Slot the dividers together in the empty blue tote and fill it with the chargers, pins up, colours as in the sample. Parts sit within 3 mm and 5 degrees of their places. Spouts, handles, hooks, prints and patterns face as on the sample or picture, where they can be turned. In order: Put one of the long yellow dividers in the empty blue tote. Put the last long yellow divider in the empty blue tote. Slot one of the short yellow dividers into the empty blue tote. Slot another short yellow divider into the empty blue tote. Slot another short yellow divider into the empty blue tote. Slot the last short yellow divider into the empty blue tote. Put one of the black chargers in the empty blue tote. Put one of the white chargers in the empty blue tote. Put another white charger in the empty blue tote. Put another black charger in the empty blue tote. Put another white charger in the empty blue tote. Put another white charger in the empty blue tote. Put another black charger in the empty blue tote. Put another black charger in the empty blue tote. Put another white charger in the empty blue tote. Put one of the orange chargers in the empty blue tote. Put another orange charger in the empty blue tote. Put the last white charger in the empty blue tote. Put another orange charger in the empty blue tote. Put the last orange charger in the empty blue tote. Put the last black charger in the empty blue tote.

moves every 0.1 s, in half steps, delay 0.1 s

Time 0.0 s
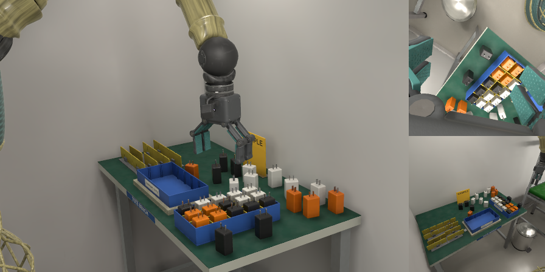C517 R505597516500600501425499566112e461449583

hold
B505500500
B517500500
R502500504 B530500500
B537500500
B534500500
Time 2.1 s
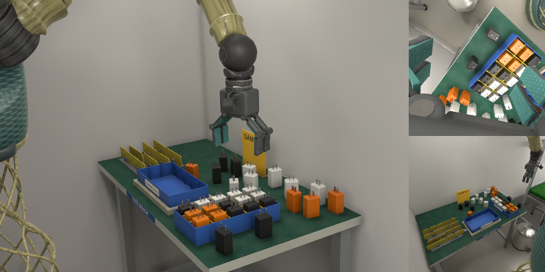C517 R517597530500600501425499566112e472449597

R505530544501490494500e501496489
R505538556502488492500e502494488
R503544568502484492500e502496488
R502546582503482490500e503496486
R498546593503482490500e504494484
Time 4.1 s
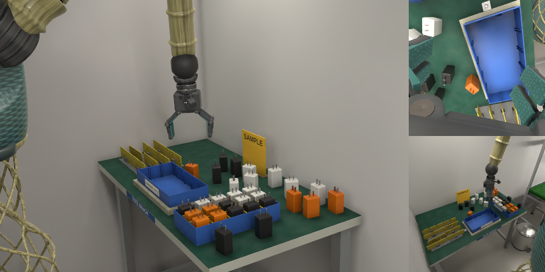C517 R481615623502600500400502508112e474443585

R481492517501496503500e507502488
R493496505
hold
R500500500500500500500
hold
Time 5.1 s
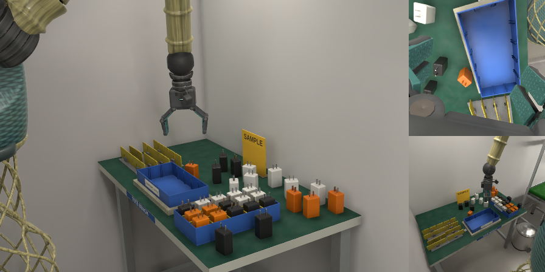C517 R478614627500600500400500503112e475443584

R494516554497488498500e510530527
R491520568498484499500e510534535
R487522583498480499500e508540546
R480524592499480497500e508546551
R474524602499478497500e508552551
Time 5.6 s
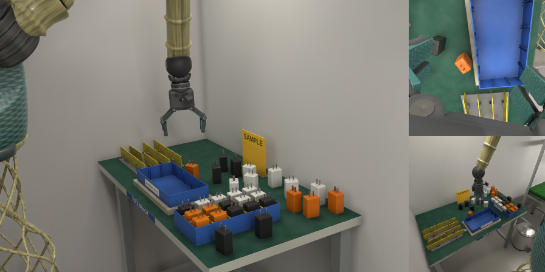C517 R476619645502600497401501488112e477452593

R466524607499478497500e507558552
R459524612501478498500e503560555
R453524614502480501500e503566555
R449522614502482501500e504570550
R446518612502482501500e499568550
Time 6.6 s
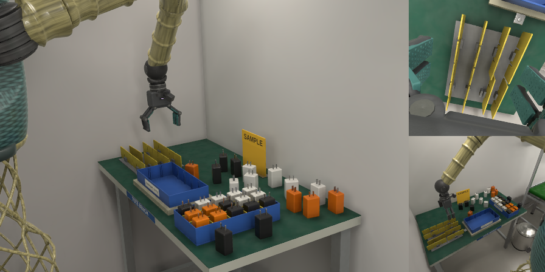C517 R449629704502600498410501456112e478490621

R466504552503494502500e495540520
R473502540503496502500e497532514
R480500528e500526509
R488500516502498501500e500514504
hold
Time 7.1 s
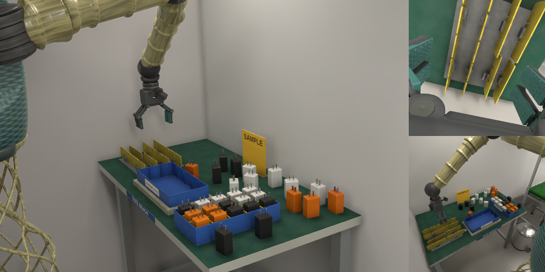C517 R443630714501600500412500453112e477498625

hold
R494518510500500500460
R489540519499500502460
R491566516501500503460e488550525
R498578508502500501460e494560519
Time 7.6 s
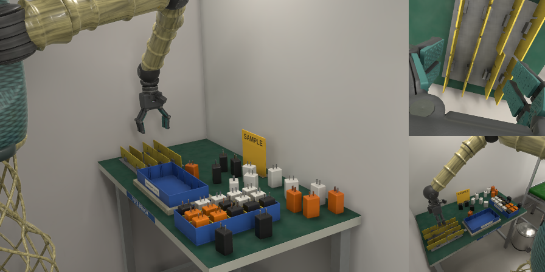C517 R441636717499600499412499453080e475502628

R500570500503500499460e495548513
R498548499501500498471e495534509
R497522501500500500500e498518503
R497506501
hold
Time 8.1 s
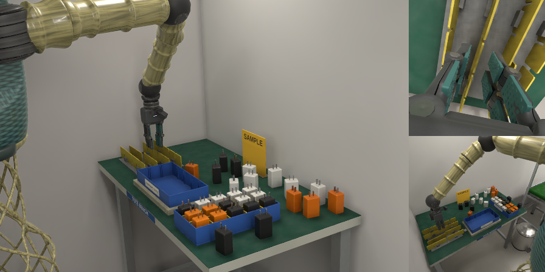C517 R441649717499600500412499453028e474514631

hold
hold
hold
R499520497500500500492
R499538495
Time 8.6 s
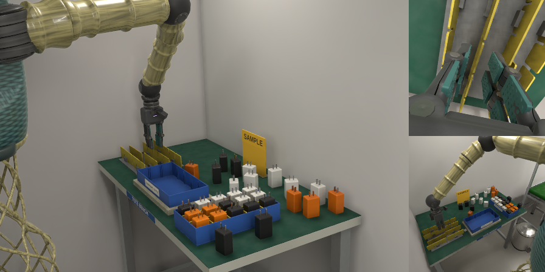C517 R441650717499600500412499453028e474514631

R499540495500502500500
R499530497
R500516500
R500504500
hold
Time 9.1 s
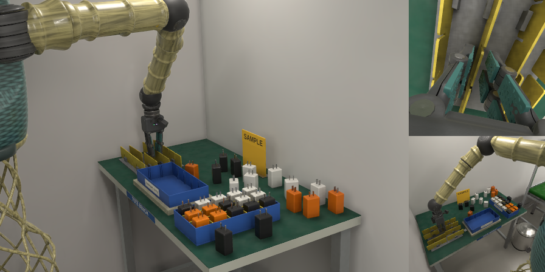C517 R441658716499600500411499453020e473519633

R500500500500500500480
hold
hold
R498498499
hold
hold
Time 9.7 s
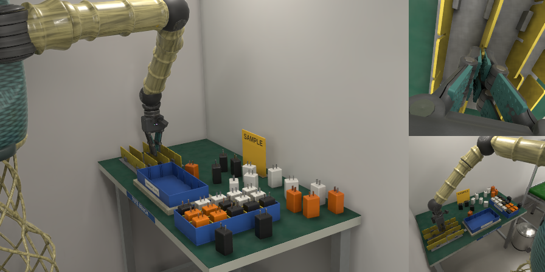C517 R441658716499600500412499453002e473519633

R500474500e507486492
R500448496e513464485
R505430471e520438472
R509428443e534430453
R515442417e542434439
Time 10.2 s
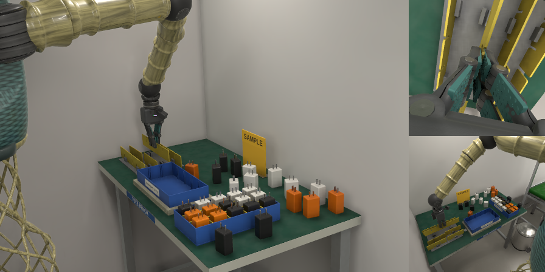C517 R442646712500600501412500453002e475511630

R522462397e543442432
R520482387e543454428
R520490385e541462429
R520496385e534464432
R522498384e533470429
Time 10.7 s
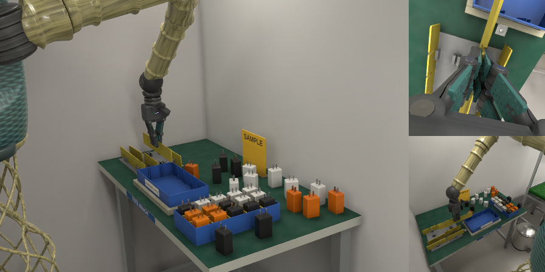C517 R447638683499600501412500453002e487495611

R521500383e533474427
R520502385e535478423
R520504385e532484424
R520502387e528484422
R517506397e525490424
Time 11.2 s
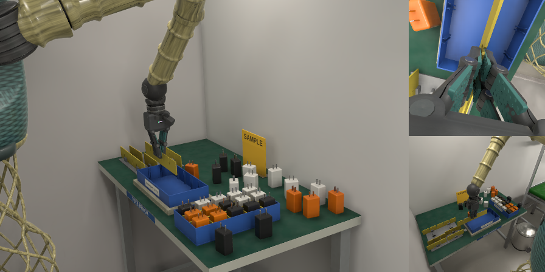C517 R454639648499600501412500453002e497488586

R516506412e520496433
R512508435
R508510458
R504508481
hold
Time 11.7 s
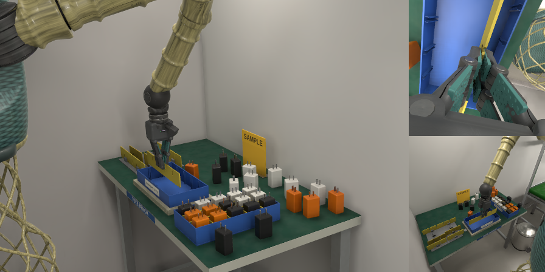C517 R457641633499600500412499453002e501488575

hold
hold
hold
R502508501
R502518501500498500500
R502522501
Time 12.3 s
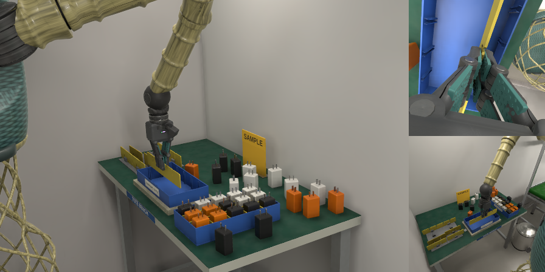C517 R457642633499600500412499453002e501488575

R500522500
R498524499
R500530500
R499538502e507536508
R499540502
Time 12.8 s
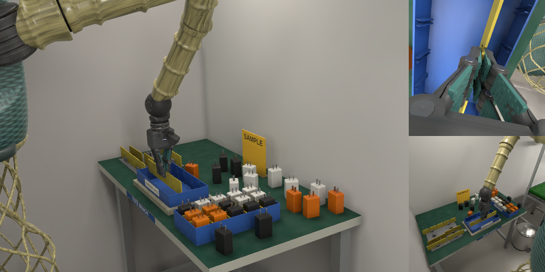C517 R457649633499600500412499453002e501493578

R498536499503500499500
R498528499
R498514499
R500504500500500500500
hold
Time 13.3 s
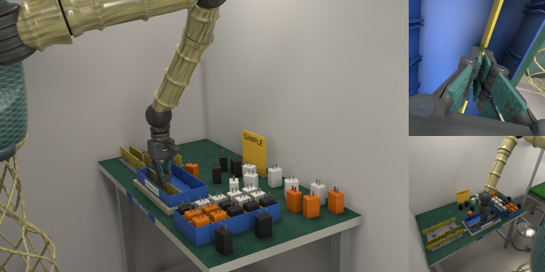C517 R457657633500600501412500453002e502501580

R500504500
R500504500500500500510
R500502500500500500507
R500500500
R499496502
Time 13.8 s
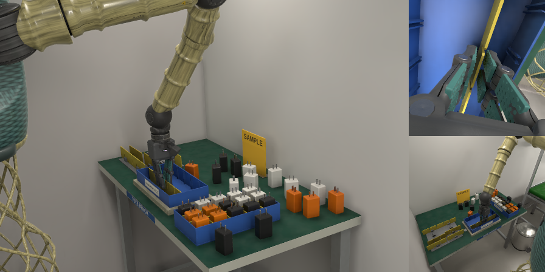C517 R457657633499600501412500453013e502501580

hold
R498494499
R500490500
R500472500
R499454506
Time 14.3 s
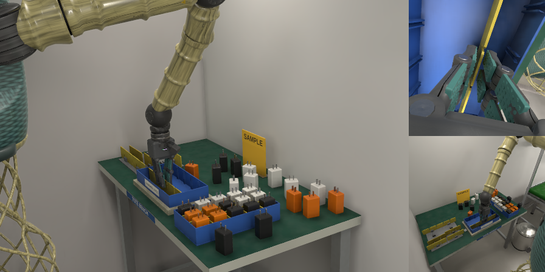C517 R457655633499600501412500453013e502498579

R496456535e490468510
R494470568500500500515e483482538
R494486596e476494567
R495492614e472504578
R493496621e473516576
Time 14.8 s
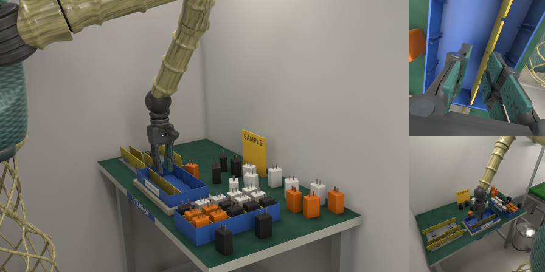C517 R456647646499600501412500453028e498493587

R492498620500500500500e473524572
R493498621e468524572
R493500618e468528569
R492500620e468530565
R492500620e465534565
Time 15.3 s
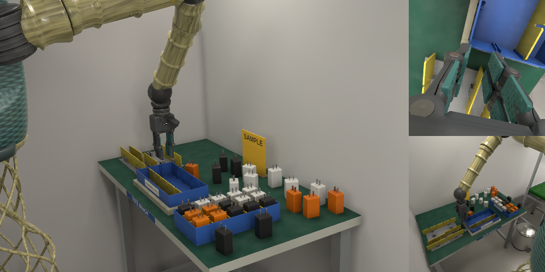C517 R455646679499600500412499453028e490499607

R493500618e464540563
R494502619e463546562
R495506610e459542560
R495506594501500498500e461538552
R495508569e471534539
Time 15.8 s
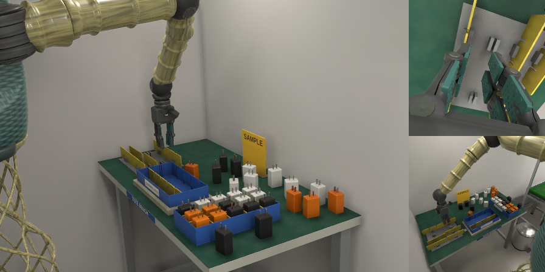C517 R453647711499600500412499453028e480511625

R498510545
R502508522
hold
hold
hold
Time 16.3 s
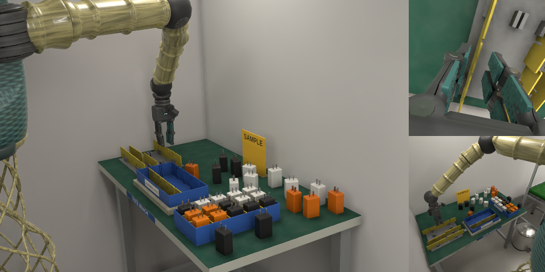C517 R452649723499600500412499453028e475517631

hold
R501522498500500500492
R501542498
R498544499
R499534502
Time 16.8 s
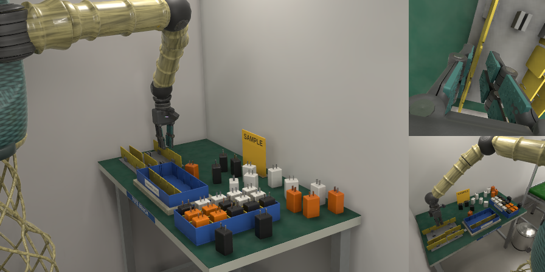C517 R452653722499600500412499453020e474520632

R498518499e502516501
Re502508497
hold
R502500501500500500480
R500500500
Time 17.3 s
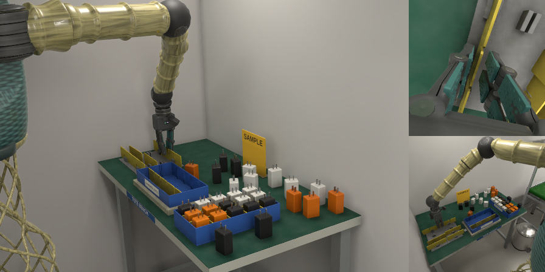C517 R452658722499600500412500453020e473523632

hold
hold
hold
hold
R498474499
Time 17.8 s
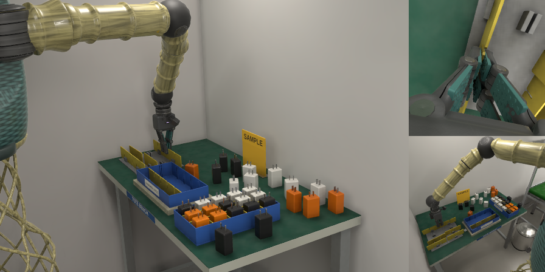C517 R452658722499600500412500453002e473523632

R500446496
R503422474e526434466
R508416445e539424448
R515430417e545422433
R520454396e547434426
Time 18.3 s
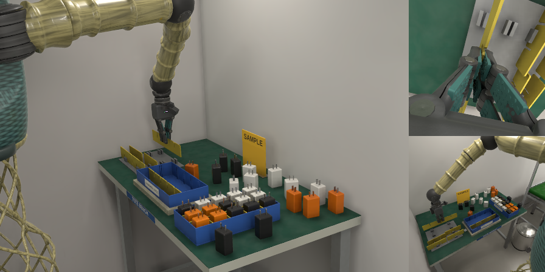C517 R453643716500600501412500453002e478510626

R521476386e547448421
R521486383e543454421
R522496381e540466422
R522498381e537468420
R522500381e534472420
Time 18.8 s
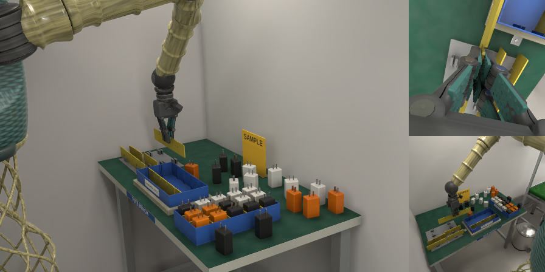C517 R459636683500600501412500453002e492493601

R520502380e533478418
R520504380e530480416
R521508383e527484416
R518510395e523490423
R515514409e519496435
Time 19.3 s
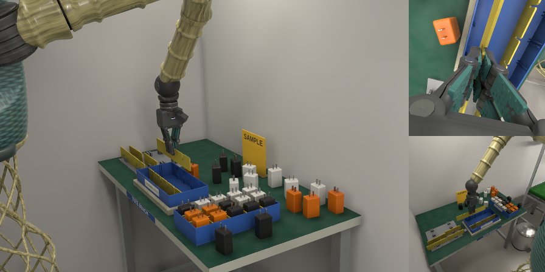C517 R465637651499600501412500453002e500488578

R510518434
R506520462
R503514483
hold
hold
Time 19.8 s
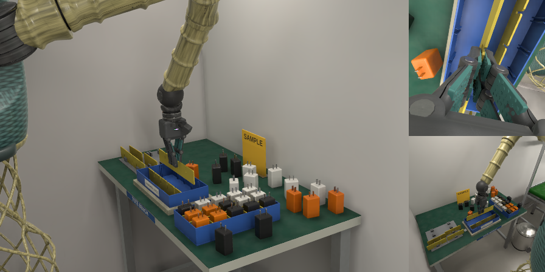C517 R467641638499600500412500453002e502490571

hold
R498508503
R500520504
R500522504
R499520502
